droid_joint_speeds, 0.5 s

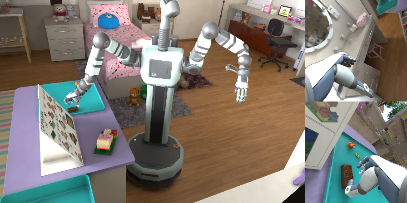R joints 134 19 -28 120 27 7 64, 322 -531 823, 0 -3 -100, -11 -99 3, 25, tips 13 14 90, 14 65 91, 6 37 62, -8 34 55. L joints 154 3 -86 121 -71 -20 -37, 324 459 1041, 0 0 -100, -100 0 0, 81, tips 13 10 103, 18 -89 104, 3 -90 105, -11 -90 102. Torso joints 662. Base. Camera 1516 100 1688, -84 -8 -53, -14 99 6

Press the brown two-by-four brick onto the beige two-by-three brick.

[-0.15, 0.05, 0.05, -0.07, 0.00, 0.07, 0.05, 0.72, 0.002, 0.001, 0.000, 0.000, -0.007, 0.000, 0.000, 0.000, 0.000, 0.000, 0.000, 0.000, 0.00, 0.00, 0.00, 0.00, 0.00, 0.00, 0.00, 0.00, 0.000, 0.000, 0.000, 0.000, 0.000, 0.000, 0.000, 0.000, 0.000, 0.000, 0.000, 0.000, 0.000, 0.000, 0.000, 0.000]
